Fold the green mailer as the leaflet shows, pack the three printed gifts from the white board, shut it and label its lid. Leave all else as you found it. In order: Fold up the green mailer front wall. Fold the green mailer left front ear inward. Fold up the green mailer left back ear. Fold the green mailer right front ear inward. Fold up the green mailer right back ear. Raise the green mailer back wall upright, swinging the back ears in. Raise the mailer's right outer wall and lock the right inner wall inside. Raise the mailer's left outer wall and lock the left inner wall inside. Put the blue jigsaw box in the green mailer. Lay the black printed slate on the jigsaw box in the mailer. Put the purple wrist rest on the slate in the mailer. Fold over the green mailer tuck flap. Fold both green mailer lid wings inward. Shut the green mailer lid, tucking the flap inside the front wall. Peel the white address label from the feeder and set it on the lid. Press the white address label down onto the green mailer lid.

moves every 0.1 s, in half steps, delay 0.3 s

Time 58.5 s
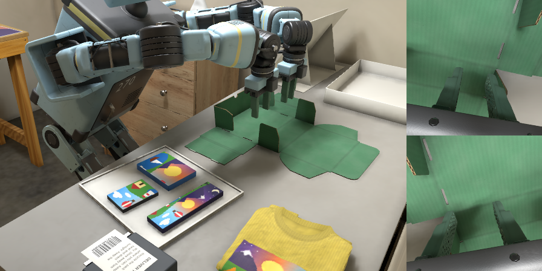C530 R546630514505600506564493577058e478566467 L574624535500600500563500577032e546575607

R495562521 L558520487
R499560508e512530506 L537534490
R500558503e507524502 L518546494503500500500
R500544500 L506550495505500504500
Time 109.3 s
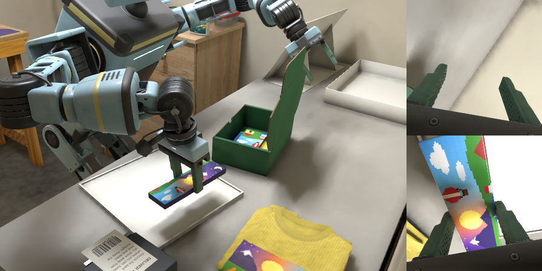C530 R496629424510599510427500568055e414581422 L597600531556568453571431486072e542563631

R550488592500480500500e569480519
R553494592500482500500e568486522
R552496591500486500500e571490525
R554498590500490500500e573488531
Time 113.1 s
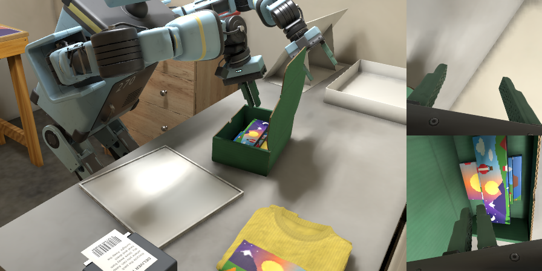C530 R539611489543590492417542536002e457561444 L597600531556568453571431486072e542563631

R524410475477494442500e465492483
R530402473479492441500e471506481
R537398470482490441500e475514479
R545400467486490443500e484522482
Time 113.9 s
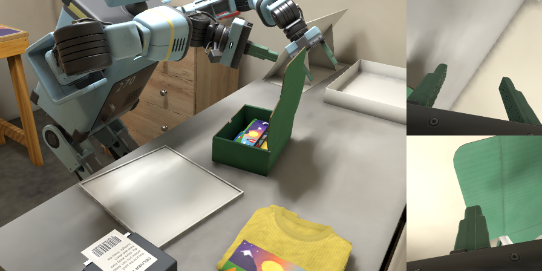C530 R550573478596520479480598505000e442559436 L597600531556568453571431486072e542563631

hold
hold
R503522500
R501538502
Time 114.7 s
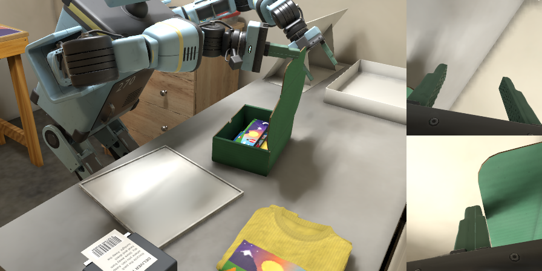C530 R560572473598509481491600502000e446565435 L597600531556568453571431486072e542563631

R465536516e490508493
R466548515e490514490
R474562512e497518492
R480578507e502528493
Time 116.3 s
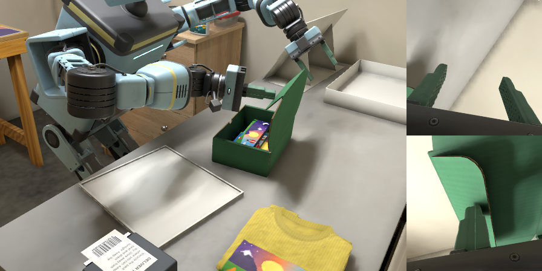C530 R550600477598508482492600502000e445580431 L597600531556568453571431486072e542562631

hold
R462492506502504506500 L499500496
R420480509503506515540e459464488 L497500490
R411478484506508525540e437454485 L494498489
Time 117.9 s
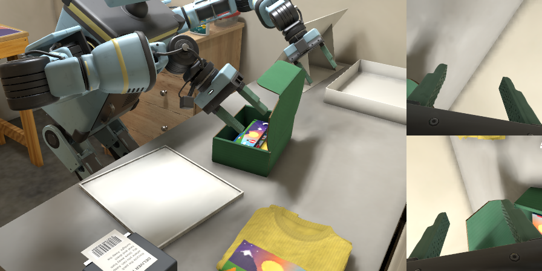C530 R533601437574564481446575538072e418572424 L595600525556568453571431486072e542562625

hold
hold
L499500498
hold
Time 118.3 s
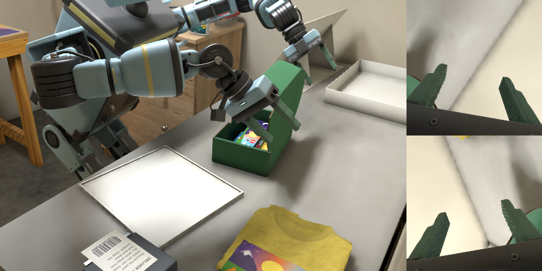C530 R548603430571569486444568548072e432573427 L594600523556568452571432485072e543562624

hold
L501500502
hold
hold
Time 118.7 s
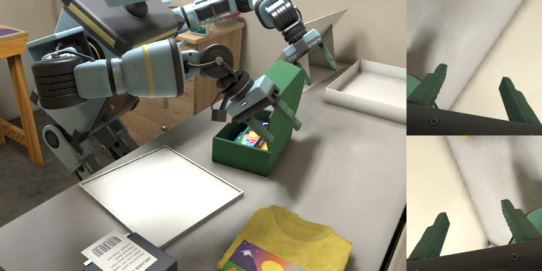C530 R548603430572568485445568547072e432573427 L594600523556568452571431485072e543562624

L502500499
hold
L500500500
R502500506 L496500491
R507500520e509488506 L487500472
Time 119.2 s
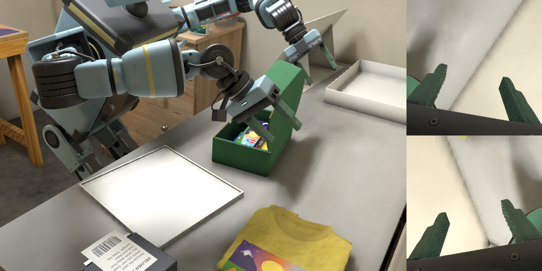C530 R548603430572568485445568547072e432573427 L594600523556568452571431485072e543562624

R505500526 L479500468
R496500525 L476500481
R483500525503500500500 L469500495498500501500
R475500531507498500500 L458500501495502506500e497492512
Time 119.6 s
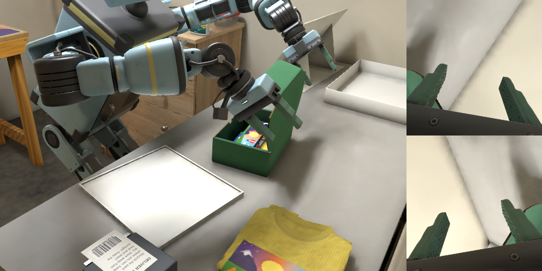C530 R549602433572568485445569547072e433572428 L592600519556568452571431485072e543562621

R472500540513498501500 L448502496491502512500e496494515
R472502550521496502500 L443502490487504517500e499500516
R479506555524494502500 L443506483488504521500
R489506556524496502500 L449508475488504521500
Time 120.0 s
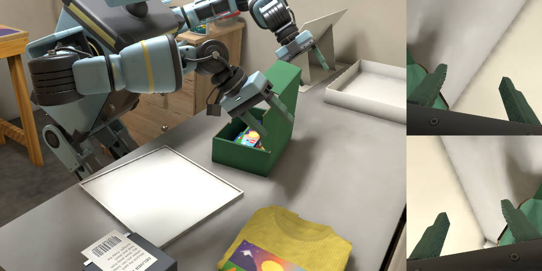C530 R544603437571569487444567549072e430571427 L586600520554569452573433486072e542560622

R496500552512490503500 L456500470494510512500
R506484545493482500500 L469484468504518495500
R520476537472468499506 L484476462516532478506
R536476528456454498500e540480518 L501476454525546464500
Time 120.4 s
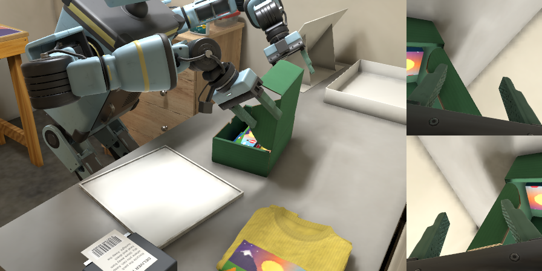C530 R540604449570571500441558556072e428572426 L574601516542571444581442488072e542561623

R538488524445446496504e537482517 L504488455530556453507
R526502525440444492500e523492511 L495502464529558449500
R512508523452456493500e511498504 L491506477522544459500
R504506512478480497500 L493506490510520480500
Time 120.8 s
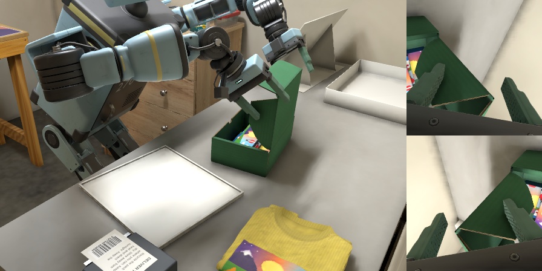C530 R546599456570571503430568522083e434569429 L572597507541571443560432458082e542559616

hold
R502502499502500499500 L502504499500500500500
hold
L503502500498500501500
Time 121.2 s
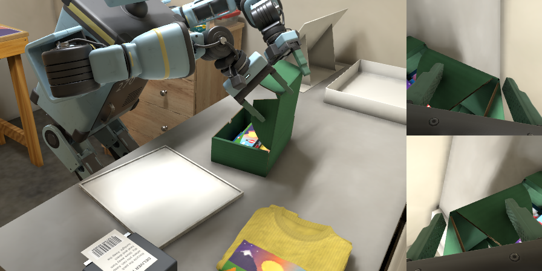C530 R548600460572570501431571484083e437568430 L570597503543569442529429436082e541558612

L501502502
hold
hold
R473508515492498489500 L471508511495500486500
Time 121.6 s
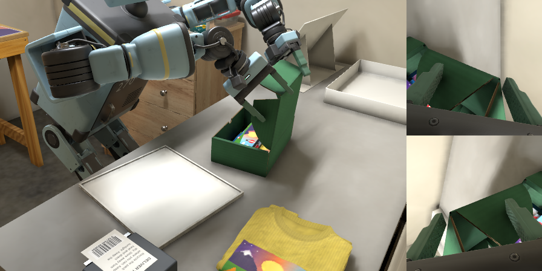C530 R548600460572569502432571484083e437568430 L570597503543569442528429436082e541558612

R447514532482496476494 L442514523491504474494e495486534
R436514535485498473500 L434512529488504474500e495488534
R443514530492498479483 L441512528490500480483
R448518524 L447518529494500492500
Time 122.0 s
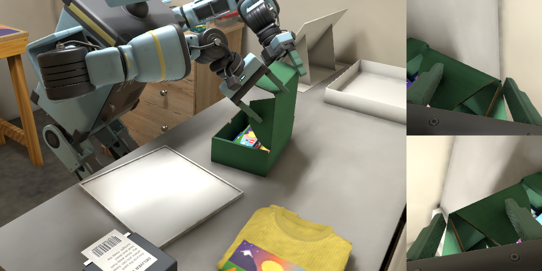C530 R544601462576565499436574479083e435568429 L567599505547565440523426437082e541557613

R447526519502500503490 L451524531499500506490
R447530516509500516489e472498496 L455528533506500515500
R451534511512500523495 L462532533509500523495
R460538507513500525500 L470536527512500526500
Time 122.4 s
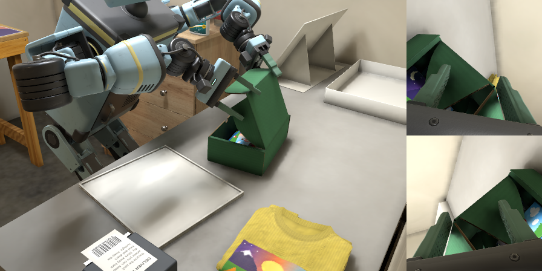C530 R533603467583555496446580474065e424573425 L555601510554555437512420441064e540556619

R471538504512500523500 L475538521511500524500
R484524502506500515500 L486524511506500515500
R494508502 L495510504
hold
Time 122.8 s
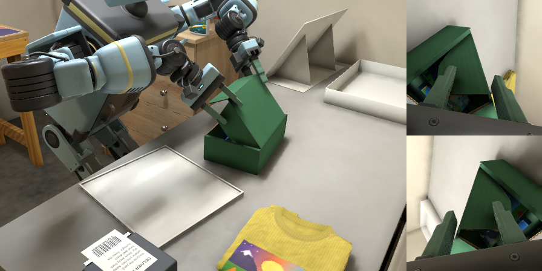C530 R522611470573568501433572481051e419573424 L547609517544568441525428435050e540556623

hold
R489482488508518524536
R477462482514536547500
R481456494516542553500
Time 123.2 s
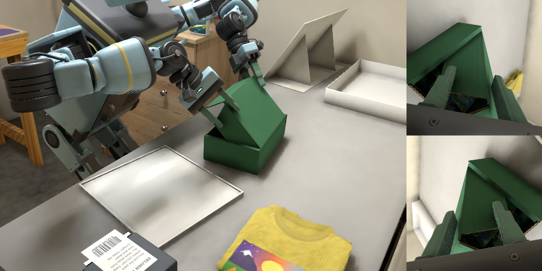C530 R521613470570571502430569482051e419573424 L545611518541571442528430434050e541557624

R490464507516542555500e581456535
R501470522517542557500e596460546
R509478533516542555500e599460556
R516484545515540551500e595468562
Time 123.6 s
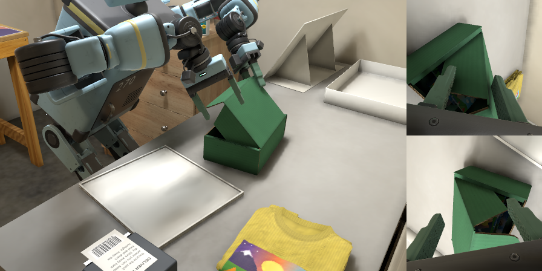C530 R517606468543590496410544508087e426565428 L545611518541571443528430434050e541557623

R520498555514534547487e591484562
R520530555510520530500 L500500500
R518554549506508515500
R510540527
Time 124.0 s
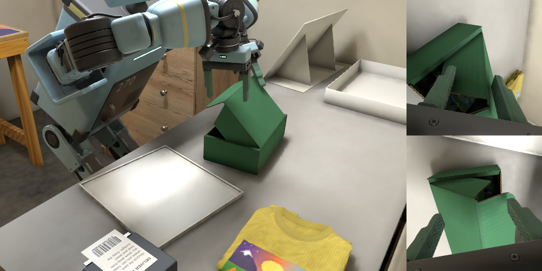C530 R519601477503600500408503540087e447557439 L545611518541571443528430434050e541557623

R503512508
hold
hold
hold
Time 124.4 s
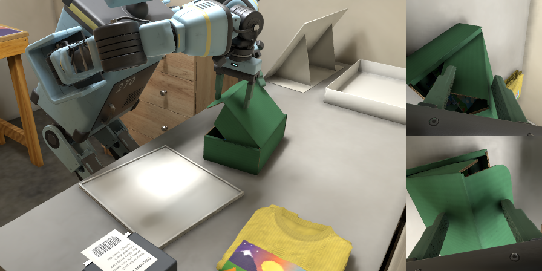C530 R522609485492600504411491545074e459560446 L546611518541571443528431434050e541558624

hold
R502502499495500494488
R502504499492500486484
R503504498491500482500
R503506498491500482494
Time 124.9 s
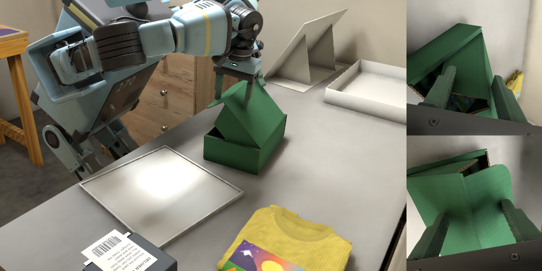C530 R522609485493600504411492545073e458560446 L546611518541571443528430434050e541558624

R506506498490500480500e482488493
R506506498490500480496
R505504496490500480500
R502510496489500481500 L502498506
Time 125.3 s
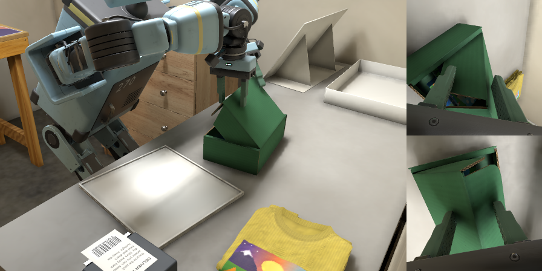C530 R523610485506600497411507545052e455559444 L545611518541571443528431434050e541558624

R494528502483500470500 L515484537
R484544509479502458497 L531466569e495516584
R481544511482500461509 L541456579e490522594
R484536509488500474503 L542456571e491530582
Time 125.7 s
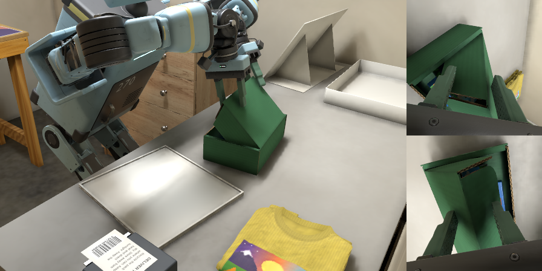C530 R524612484523597488414526544048e452557443 L546610520540571443528431434050e541558624

R490530507493500483500 L528472541e494524546
R494526505493500488500 L511492514e498510514
R495516504497498492500
hold
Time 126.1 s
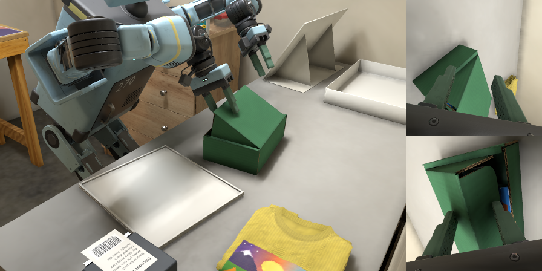C530 R520620486546585476424552539050e448557440 L554601535541571442528430434050e539562643

hold
hold
hold
hold
hold
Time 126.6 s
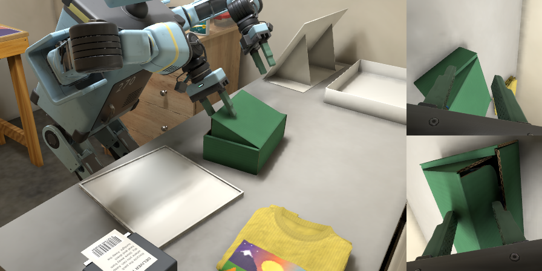C530 R519623486551582475427557537050e448559439 L554601536541571443528431434050e539563645

hold
R492510503506500515511
R483518507514500529527
R480522510517500533500
R480522510515500531522e507508500
R480522510514500529500e508506501
R483520507513500525500 L500500500
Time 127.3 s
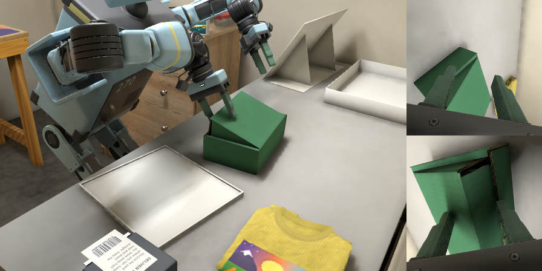C530 R518624488542588479421547540067e448559439 L554601536541571443528430434050e539563645

R488518507511500522500
R494516502510500517500
R498516501507500512500
R499514498
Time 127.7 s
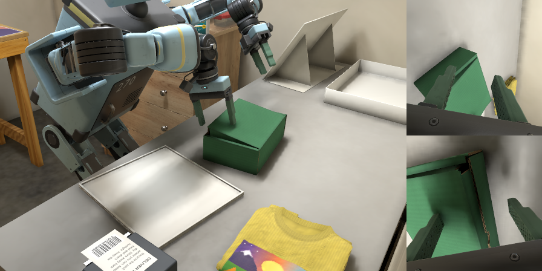C530 R513629490522597489414525544089e450561439 L555601536541571443528431434050e539563645

R499510498
R499506498501500502500
hold
hold
